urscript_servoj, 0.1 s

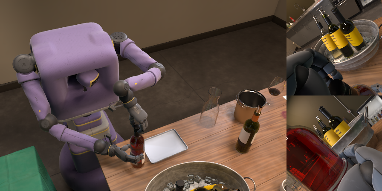R joints 50 1 -71 54 60 16 72, 590 136 867, 10 99 -1, 99 -10 1, 63, tips 17 2 105, 26 81 106, 7 81 106. L joints 90 21 -70 91 45 -108 84, 596 134 1047, -1 0 -100, -87 -49 1, 23, tips 14 -15 105, 26 -53 106, 7 -53 106. Torso joints 317. Camera 1294 -177 1948, -66 32 -68, 43 90 0
servoj([0.8736, 0.0162, -1.2410, 0.9498, 1.0496, 0.2710, 1.2504]) # right
rq_move(59) # right
set_thumb([0.017, 0.002, 0.105]) # right
set_index([0.026, 0.081, 0.106]) # right
set_middle([0.007, 0.081, 0.106]) # right
servoj([1.5684, 0.3697, -1.2151, 1.5804, 0.7780, -1.8922, 1.4695]) # left
rq_move(184) # left
set_thumb([0.014, -0.015, 0.105]) # left
set_index([0.026, -0.053, 0.106]) # left
set_middle([0.007, -0.053, 0.106]) # left
set_torso([0.317])

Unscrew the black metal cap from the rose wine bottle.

servoj([0.8676, 0.0171, -1.2318, 0.9554, 1.0515, 0.2690, 1.2375]) # right
rq_move(105) # right
set_thumb([0.019, 0.042, 0.099]) # right
set_index([0.026, 0.053, 0.101]) # right
set_middle([0.007, 0.065, 0.105]) # right
servoj([1.7109, 0.2615, -1.4088, 1.3879, 0.9503, -2.0191, 1.8948]) # left
rq_move(230) # left
set_thumb([0.024, -0.051, 0.092]) # left
set_index([0.026, -0.031, 0.094]) # left
set_middle([0.007, -0.041, 0.101]) # left
